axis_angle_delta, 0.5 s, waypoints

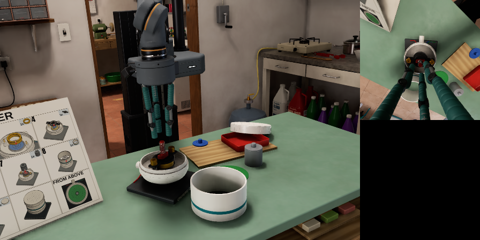R 590 -247 168, 0 0 -100, -98 21 0, 30. Camera 1381 -589 499, -84 43 -33, 47 88 -6

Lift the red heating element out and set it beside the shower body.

position: -0.1 0.2 -4.1; rotation: -0.71 -0.07 -0.70 0.4
